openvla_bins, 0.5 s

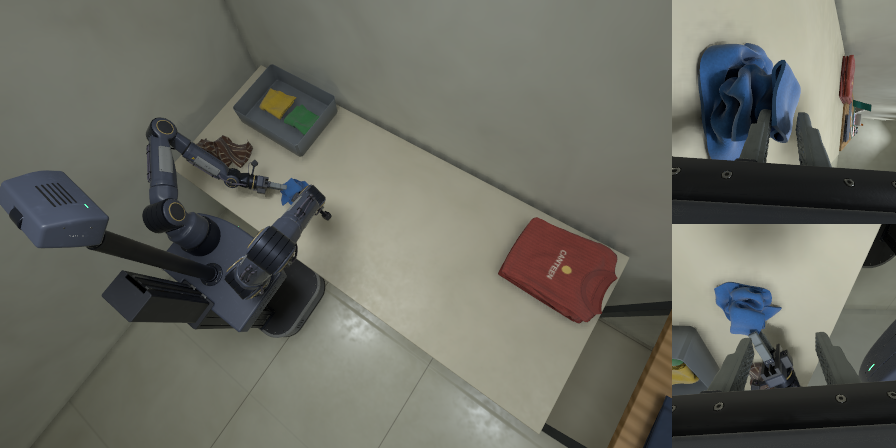R -141 -71 1215, -29 5 96, -47 86 -19, 60. L -238 -165 1425, 95 16 26, 27 -6 -96, 24. Base. Camera 1341, -13 -30 -94

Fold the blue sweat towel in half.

128 128 128 128 128 128 139 129 128 128 128 128 128 35 128 128 128
